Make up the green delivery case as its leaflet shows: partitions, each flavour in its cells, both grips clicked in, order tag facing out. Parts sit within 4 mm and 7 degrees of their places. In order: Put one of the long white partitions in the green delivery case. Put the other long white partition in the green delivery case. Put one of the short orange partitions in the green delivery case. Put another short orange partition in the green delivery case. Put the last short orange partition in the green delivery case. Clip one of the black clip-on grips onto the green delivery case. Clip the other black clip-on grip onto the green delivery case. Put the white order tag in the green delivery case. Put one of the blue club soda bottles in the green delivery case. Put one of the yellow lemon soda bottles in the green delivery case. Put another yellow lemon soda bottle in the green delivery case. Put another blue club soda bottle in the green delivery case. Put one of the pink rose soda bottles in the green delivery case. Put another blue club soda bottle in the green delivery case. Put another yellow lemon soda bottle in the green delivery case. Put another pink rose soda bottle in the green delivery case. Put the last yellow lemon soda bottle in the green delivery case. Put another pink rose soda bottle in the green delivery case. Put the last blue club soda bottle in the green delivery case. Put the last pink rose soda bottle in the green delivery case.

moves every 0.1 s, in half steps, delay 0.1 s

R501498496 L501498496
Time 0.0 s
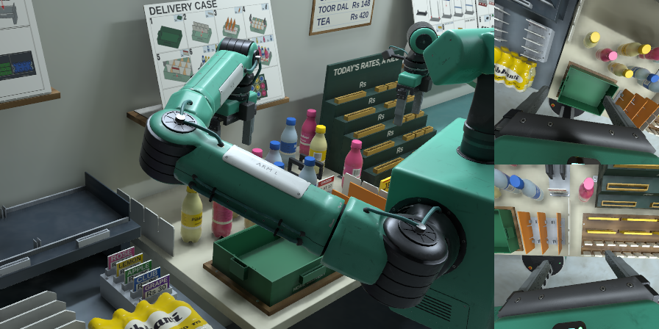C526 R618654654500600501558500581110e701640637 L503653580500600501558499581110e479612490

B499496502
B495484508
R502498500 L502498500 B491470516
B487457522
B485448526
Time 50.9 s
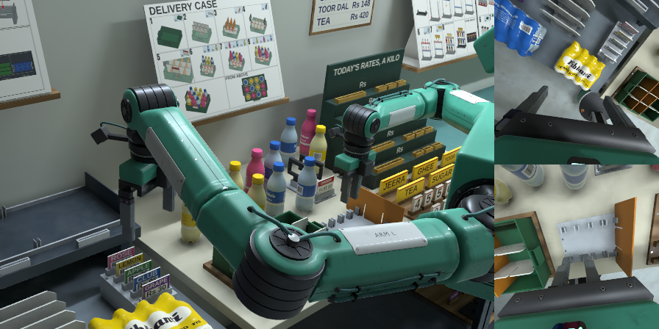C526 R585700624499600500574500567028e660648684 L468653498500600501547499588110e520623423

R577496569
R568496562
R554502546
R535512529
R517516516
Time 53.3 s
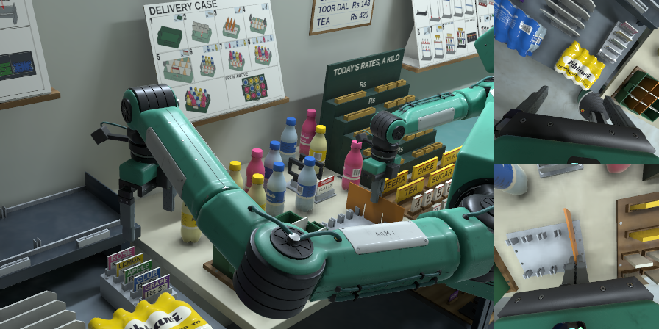C526 R604710641500600501574500567002e686644682 L468653498500600501547499588110e520622424

R497450494
R490448487
R471456472
R455466456
R439470443
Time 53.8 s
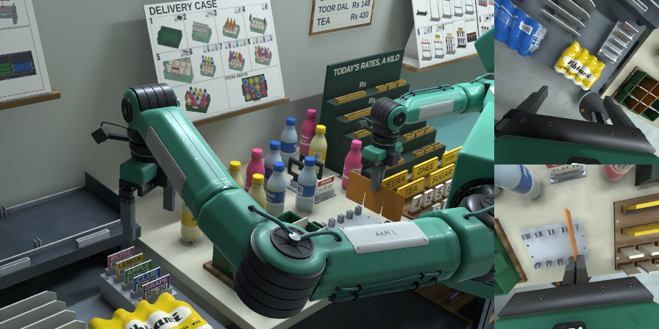C526 R599699636500600500574500567002e677644683 L468652498500600501547499588110e520622423

R429470434e373510505
R426472428e368504498
R426474428
R426476428
R426478428
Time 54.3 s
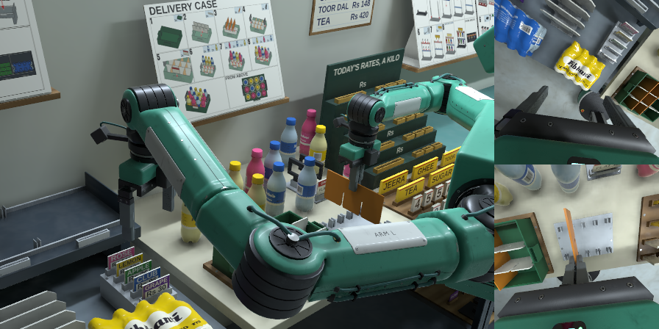C526 R579692619500600500574500567002e642646682 L468653498500600501547499588110e520622423

R426480428
R424480427
R424480427e391492452
R427482430e401488448
R436484437
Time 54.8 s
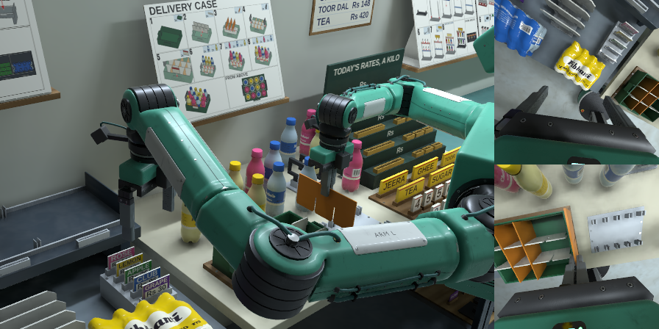C526 R558687599500600500574500567002e612645670 L468653498500600501547499588110e520622423

R445488448
R462500463
R479512481
R493512493
hold
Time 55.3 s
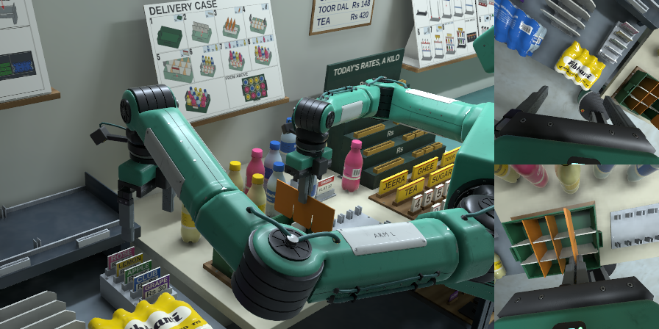C526 R547688589500600500574500567002e602646662 L468653498500600501547499588110e520622423

R504498501500500502500
hold
hold
hold
hold
hold
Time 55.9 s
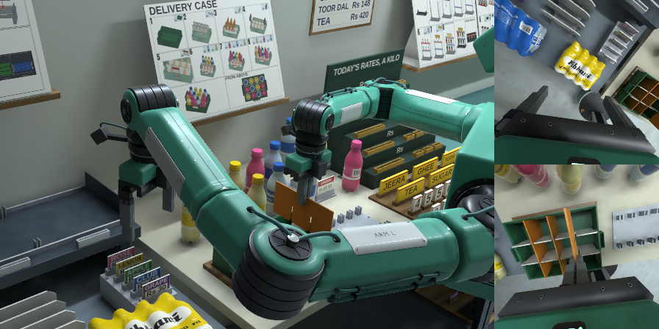C526 R547688589499600500574500567002e602646663 L468653498500600501547499588110e520622423

hold
R504498501
hold
R502498502
hold
R502502502
R504510501
R504516501498500498500
R502518502
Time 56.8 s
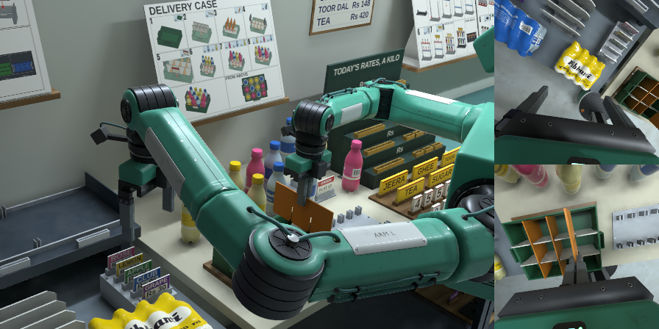C526 R547689589499600500574500567002e602647663 L468653498500600501547499588110e520622423

R502522502
R502528500
R502534500
R502538502
R502540502
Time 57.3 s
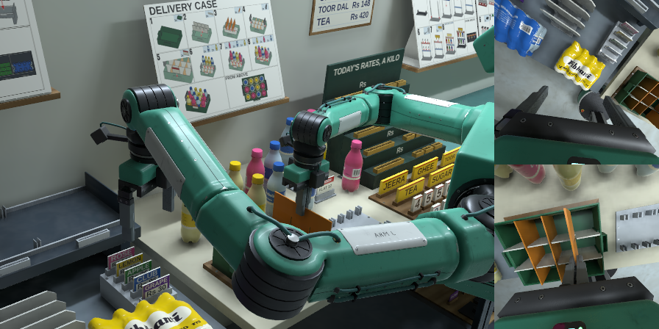C526 R547697589500600499574500567002e603652663 L468653498500600501547499588110e520622423

R504540499
R504540499
R502540502e502514498
R502534502
R502524502
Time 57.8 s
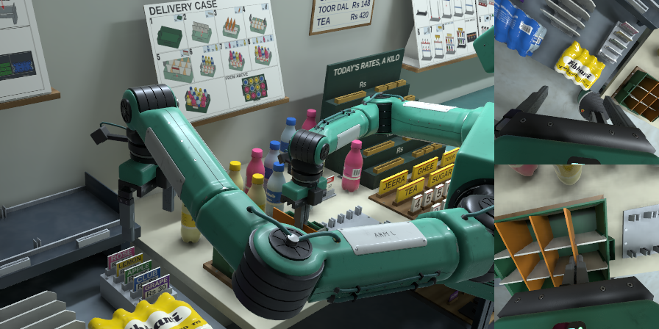C526 R547709589500600500574500567002e604656662 L468653498500600501547499588110e520623423

R502514500
R502506500
hold
hold
R502500502500500500518
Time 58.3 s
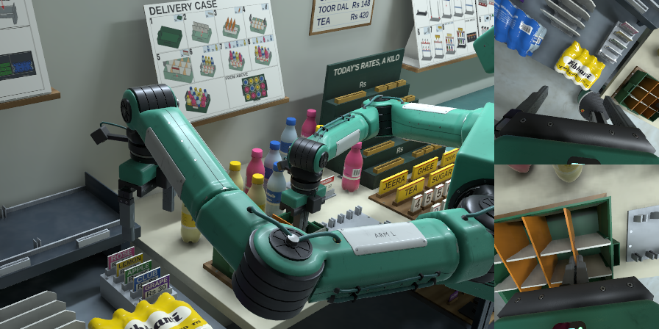C526 R547711589500600500574500567002e604658662 L468653498500600501547499588110e520623423

hold
hold
R504498499
R504486499
R502466502
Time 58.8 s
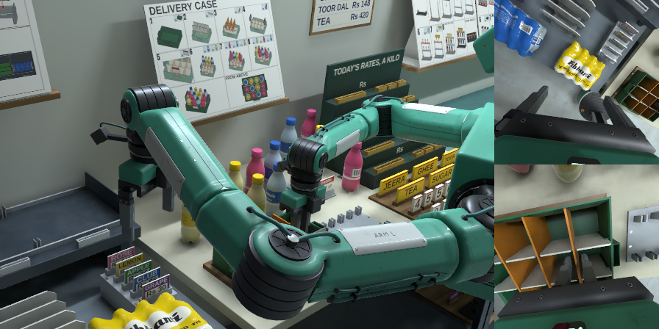C526 R547711589500600500574500567020e604657662 L468653498500600501547499588110e520623423

R501448508500500500516
R502438516
R506438538
R508440566
R509446588
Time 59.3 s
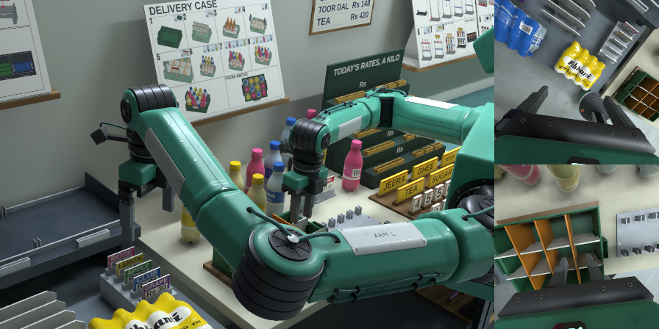C526 R548696597500600500574500567036e608650667 L468653497500600501547499588110e520623423

R511452599e563468543
R512460605
R510464608
R510472608500500500500
R511478610
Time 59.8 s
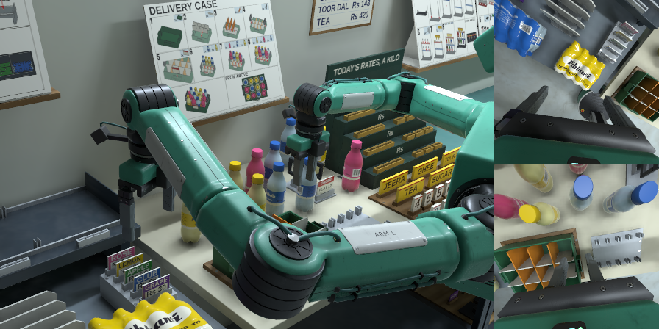C526 R550686622500600500574500567036e626643677 L468653498500600501547499588110e520622423

R511482612
R511486612e553490518
R509490612e547486515
R509492612
R509494612
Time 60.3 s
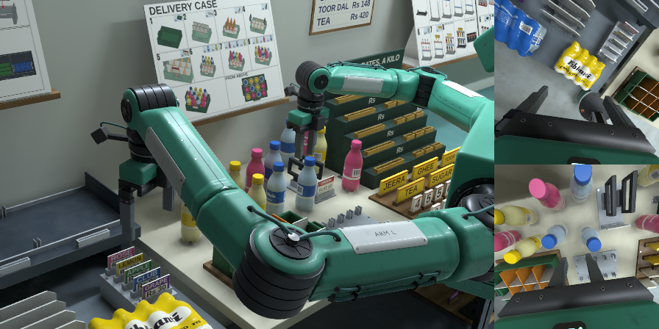C526 R552682652500600499574500567036e641641682 L468653498500600501547499588110e520623423

R509490610
R510492606
R509494598
R508502576
R505512548e502500500
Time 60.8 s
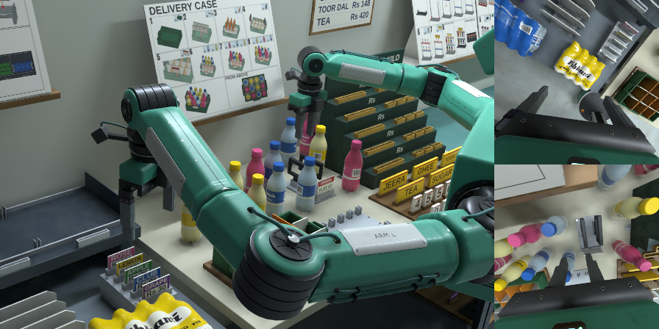C526 R555681682500600499574500567036e647641683 L468653498500600501547499588110e520623423

R502514524e502498500
hold
hold
hold
hold
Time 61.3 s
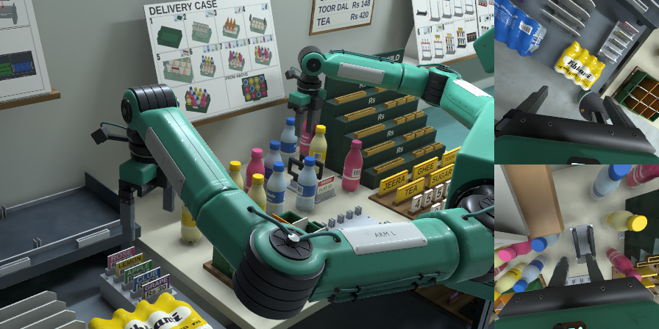C526 R555683685500600500574500567036e648640683 L468653498500600501547499588110e520623423

hold
hold
R501498496
hold
hold
hold
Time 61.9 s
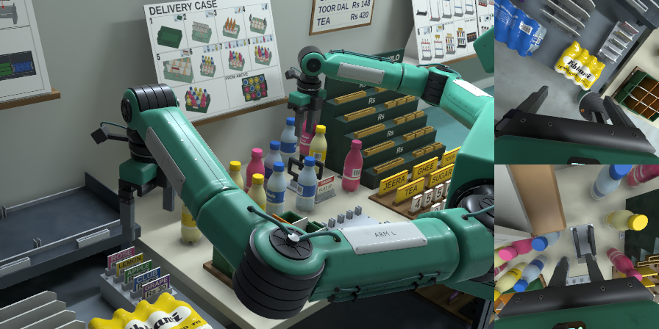C526 R555683685500600500574500567036e647640683 L468653498500600501547499588110e520623423

R504522499
R504546499
R504568499
R504574499500500502500
R504570499
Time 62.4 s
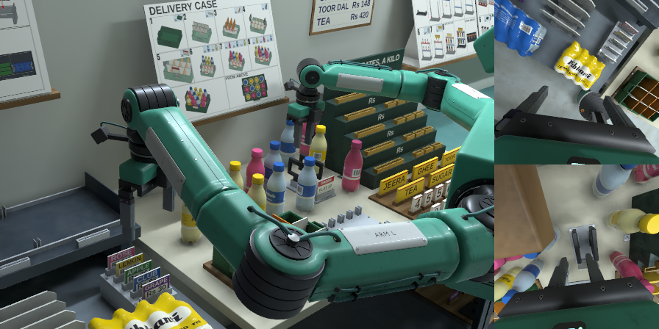C526 R556698685500600500574500567036e649645683 L468653498500600501547499588110e520623423

R502560498
R502550498
R502540500500500500464
R502522500
hold
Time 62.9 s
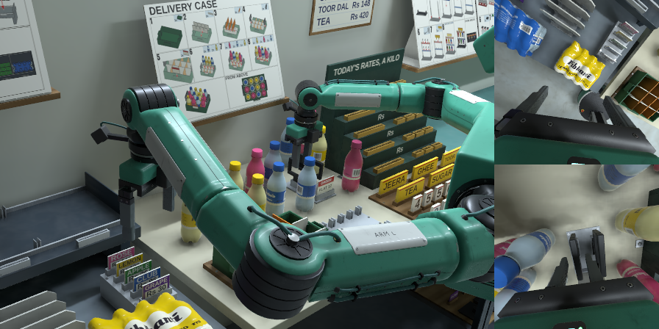C526 R555709685500600500574500567012e649650682 L468653498500600501547499588110e520623423

R502500498
hold
hold
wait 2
R502478500e496488501
R502456500e498478502
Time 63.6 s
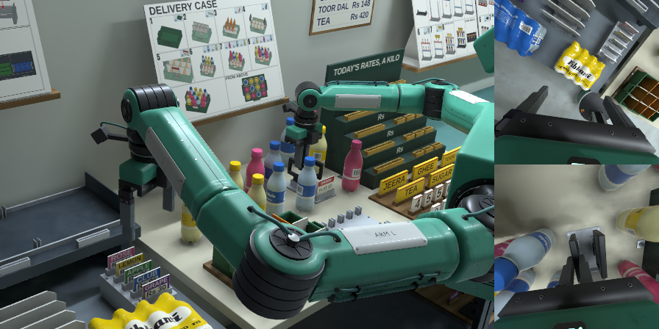C526 R556708685500600500574500567011e649649683 L468653498500600501547499588110e520622423

R502436498
R503424493
R504408483
R508400471
R507398454
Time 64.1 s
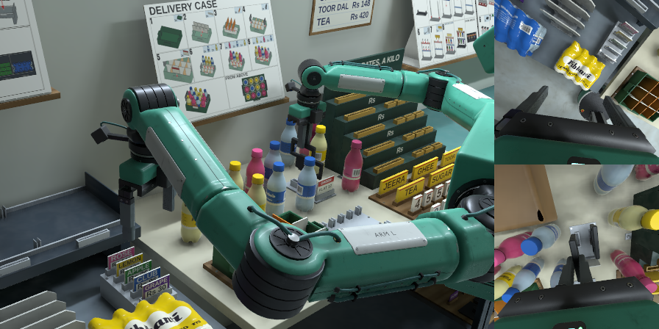C526 R556684680499600500574500567011e649642683 L468653498500600501547499588110e520623423

R505404443e482464499
R497414428
R489428415
R479446404
R472464399
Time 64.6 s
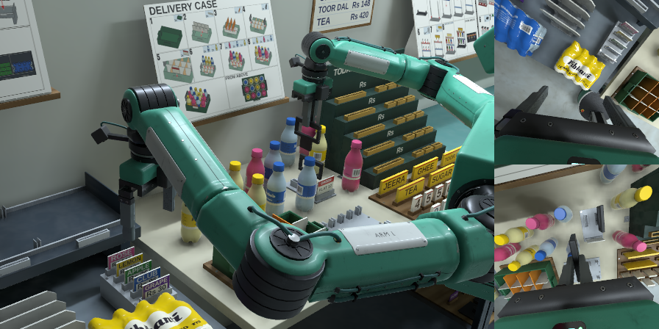C526 R554666661500600500574500567011e641635682 L468653498500600501547499588110e520623423

R468480394500500500500e432476480
R466490394e434466478
R466498394e431476474
R466506394e424494469
R464510394e424500465
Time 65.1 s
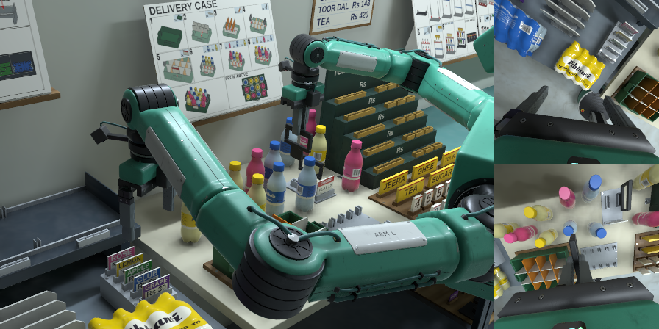C526 R543664630500600500574500567011e623629676 L468653498500600501547499588110e520622423

R462510397
R462514397
R460512397
R460514397
R458516397e422498437
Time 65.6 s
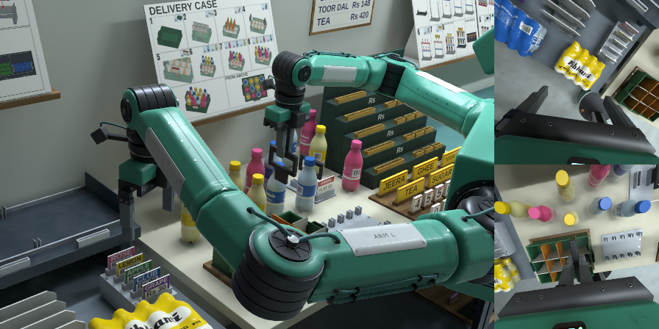C526 R532668605500600500574500567011e602630663 L468653498500600501547499588110e520623423

R458518399
R460518399
R461520401
R461522401500500502500
R461528403
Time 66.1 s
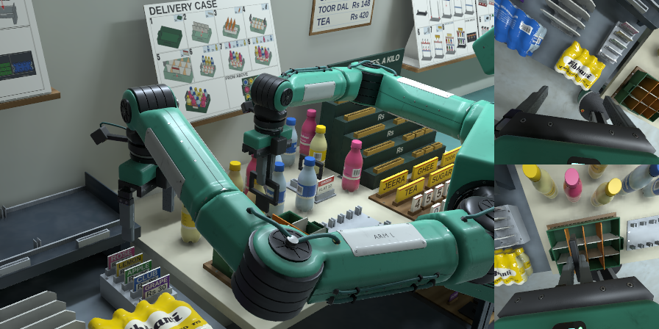C526 R519674575500600500574500567011e583631644 L468653498500600501547499588110e520623423

R461536405
R465546416e456516426
R471552428
R481548454
R492540477
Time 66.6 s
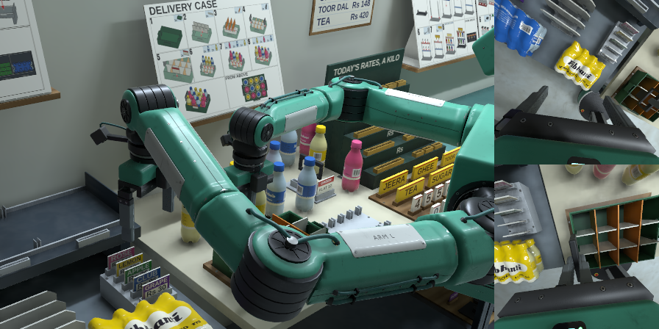C526 R510687556500600501574500567011e573636626 L468653497500600501547499588110e520623424

R499522494
hold
R502498502
hold
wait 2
R505496503
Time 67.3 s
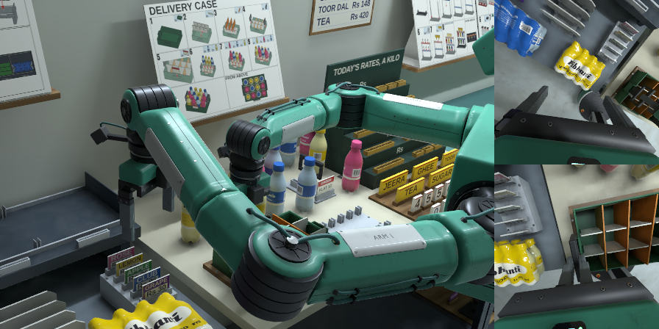C526 R510689556499600500574500567011e572638625 L468653497500600501547499588110e520623424

hold
hold
R502498502
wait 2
R504506501
R506512501498500500500
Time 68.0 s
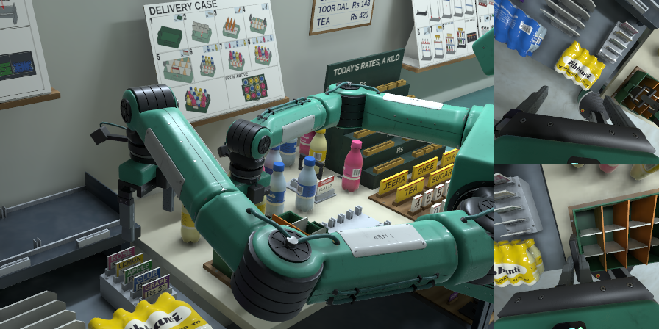C526 R510689556499600500574500567011e572638626 L468653498500600501547499588110e520623424

R504516499
R502516500
R502518500
R504520501
R504522501
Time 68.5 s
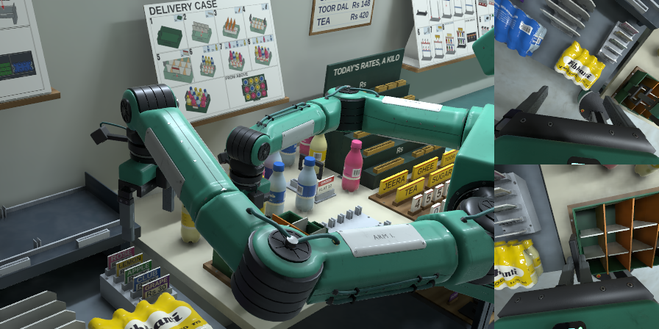C526 R511695556499600499574501567011e573642626 L468653497500600501547499588110e520623424

R502524502
R502522502
R502518500
R502514502
R502522502
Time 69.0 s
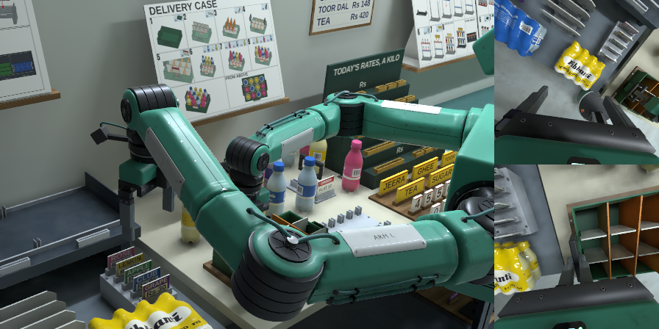C526 R511699556499600500574501567011e573644626 L468653498500600501547499588110e520623424

R502528502
R502534502
hold
R502532502
R502522502
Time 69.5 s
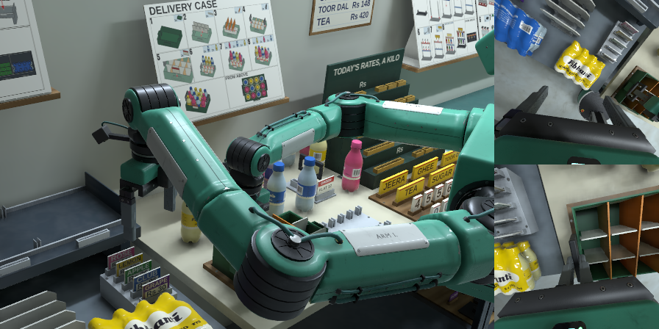C526 R511699556499600499574501567011e573645626 L468653497500600501547499588110e520623424

R504510501e500496500
R504498501e500494500
R504490501e500494500
R504488501
hold
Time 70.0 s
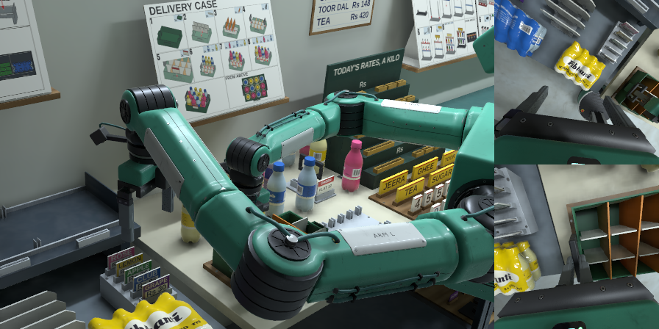C526 R511699556499600500574501567011e573643626 L468653498500600501547499588110e520623424

hold
hold
R502498500
R502504500500500500519
hold
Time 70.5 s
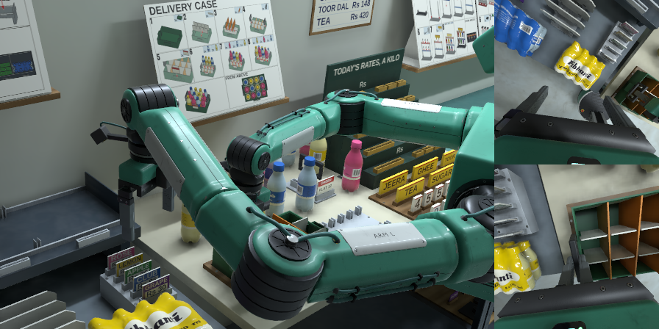C526 R511699556499600500574501567011e573643626 L468653498500600501547499588110e520622423

R504500501500500500500
hold
R502496502
R502478502
R505460505500500500506
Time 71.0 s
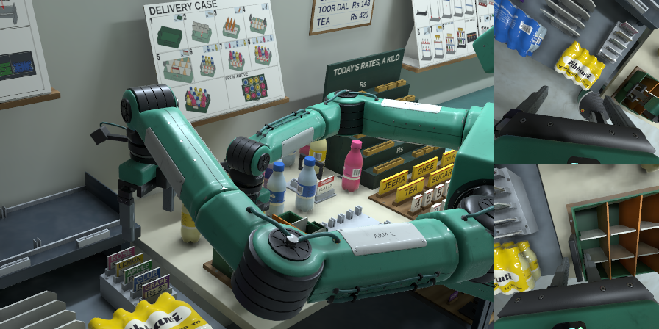C526 R511697556499600500574501567030e573642626 L468653498500600501547499588110e520622423

R511458521
R518464540
R526470567
R536476588
R541480599e551492579
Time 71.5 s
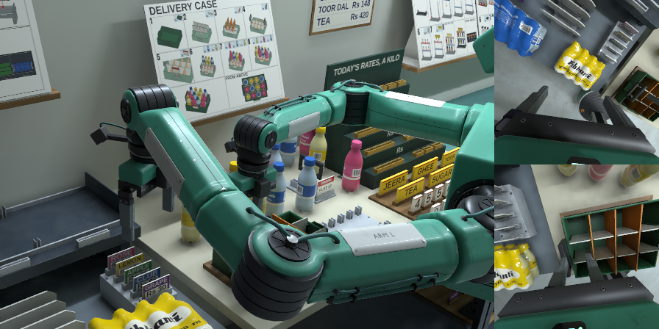C526 R516689569499600499574501567036e579639638 L468653498500600501547499588110e520622423

R542482601e554488577
R542484601e558492572
R542486603e566496573
R540484603
R542488603
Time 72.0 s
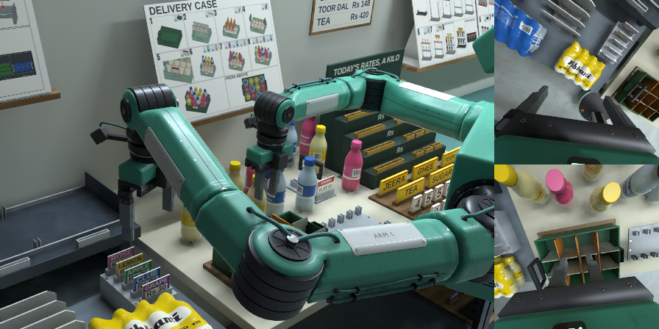C526 R527685597499600499574501567036e597636659 L468653498500600501547499588110e520622423

R542490601
R540490603
R540492603e570494548
R542492603
R542492603
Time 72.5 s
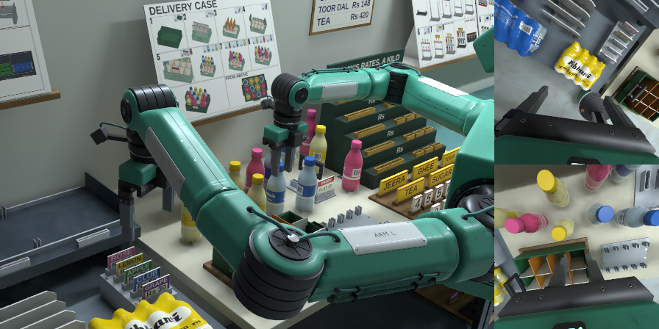C526 R538682627499600499574501567036e617636673 L468653498500600501547499588110e520623423

R542494605
R542496605
R540496603e564498525
R540496603e564496521
R540496603e559496517
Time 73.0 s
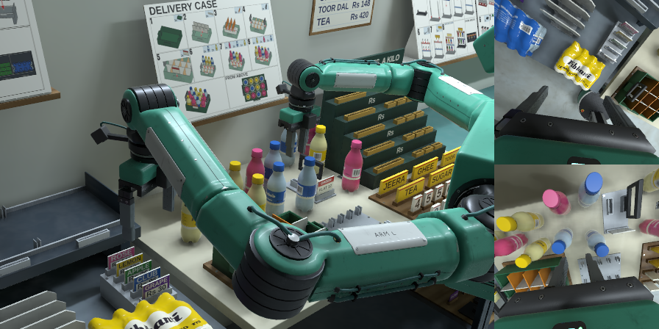C526 R548682652499600499574501567036e637636681 L468653498500600501547499588110e520623423

R542496603e557498514
R542496603e550500511
R540494603e546502509
R540494601e539498504
R539496593
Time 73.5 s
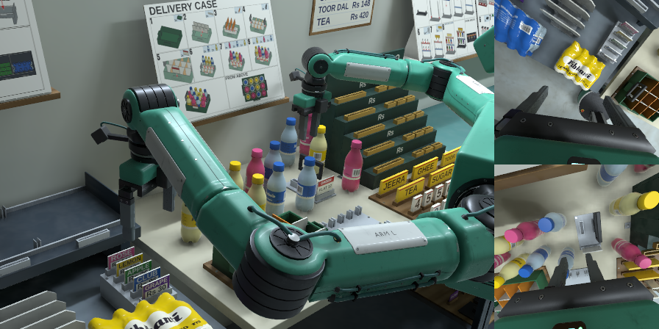C526 R560681682499600499574501567036e652636684 L468653498500600501547499588110e520623423

R533500582
R523510557
R515516534
R508510513
R503502504
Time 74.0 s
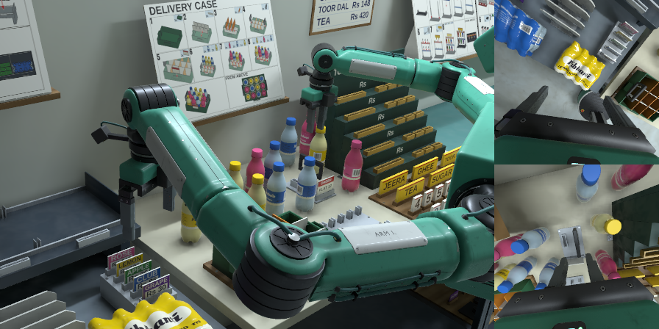C526 R564683693499600500574501567036e657637684 L468653498500600501547499588110e520623423

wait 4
R501498496
hold
hold
hold
R502522498
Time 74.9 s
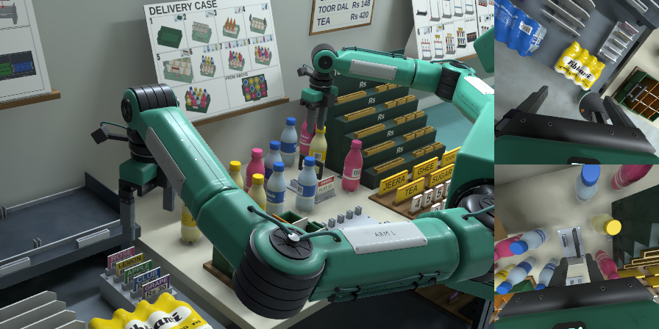C526 R564683693499600500574501567036e657637684 L468653498500600501547499588110e520623423

R501548496500500498500
R503566495
R502572498e494520499
R502570498e496518499
R502562500e498518498
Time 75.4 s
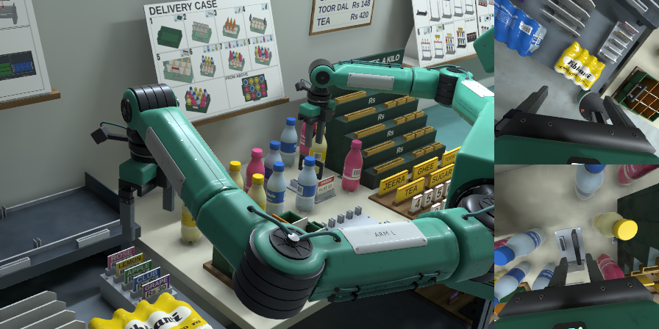C526 R564700693501600500574500567036e657642684 L468653498500600501547499588110e520622423

R502550500e498516498
R502540498500500502464
R502520498
R502508498
hold
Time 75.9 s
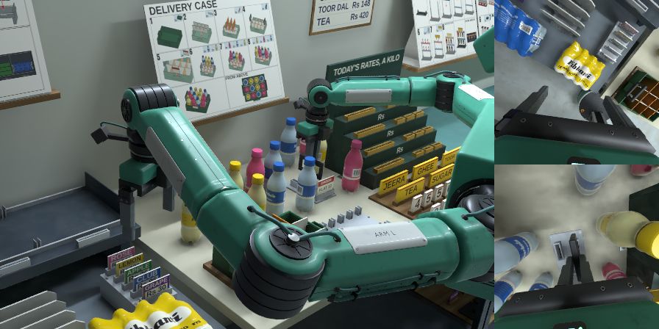C526 R564709693500600500574500567011e657644684 L468653498500600501547499588110e520623423

hold
hold
R502482500
R502462498
R501444496
R504438489
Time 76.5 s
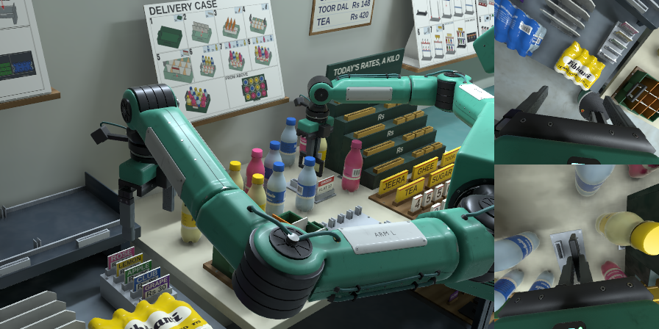C526 R564702692500600500574501567011e657643684 L468653498500600501547499588110e520623423

R507436469
R512440446
R517442427
R517442414e502478502
R514442409
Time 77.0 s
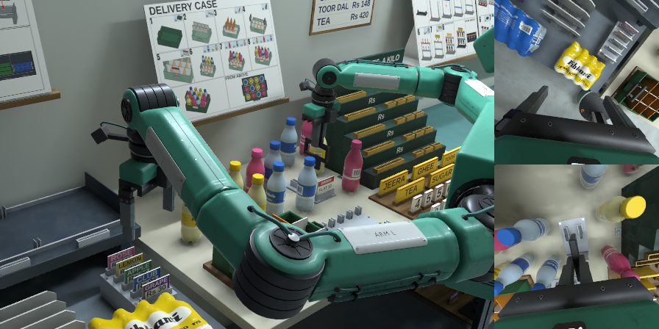C526 R567688680499600500574501567011e660638684 L468653498500600501547499588110e520623423

R514444409
R512450407
R509456403
R505468398
R500482397
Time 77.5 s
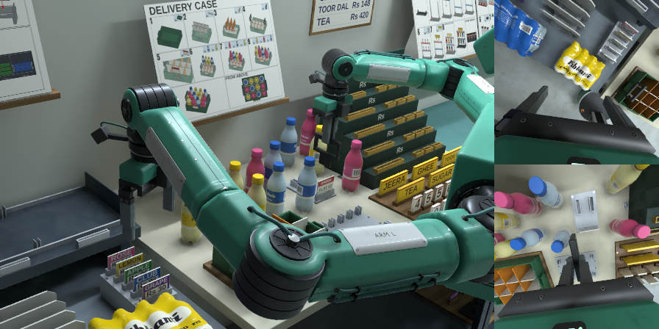C526 R569675652499600500574501567011e656634684 L468653498500600501547499588110e520623424

R494500396e442496493
R488514397e431496488
R485522399500500500500
R485526399
R485528399
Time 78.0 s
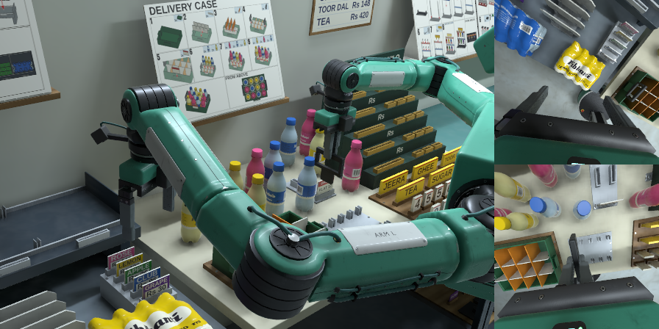C526 R566678627499600500574500567011e638634681 L468653498500600501547499588110e520623423

R485526401
R488526409
R490530419e431510470
R494530446
R497528470
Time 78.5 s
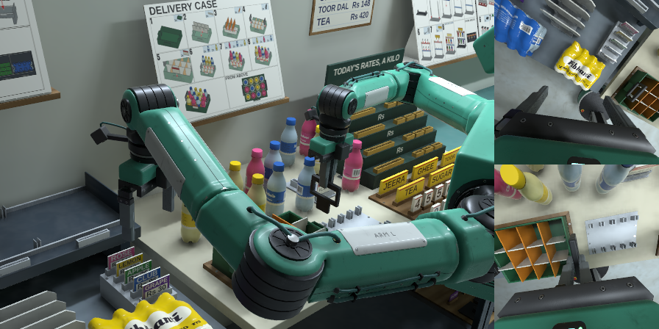C526 R561686603500600500574500567011e620637674 L468653498500600501547499588110e520622423

R500518490
hold
hold
hold
hold
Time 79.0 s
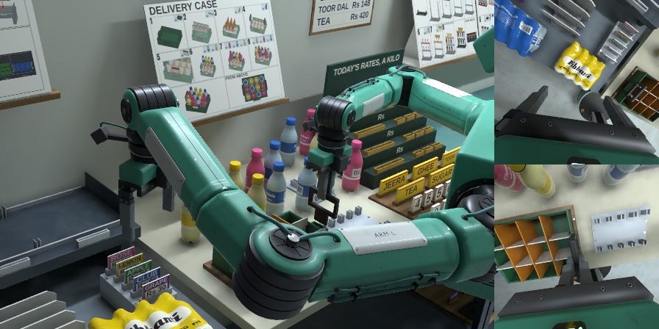C526 R561689601499600500574501567011e619639674 L468653498500600501547499588110e520623423

hold
hold
R502498502
hold
R504498501
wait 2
R500506502
R500512502
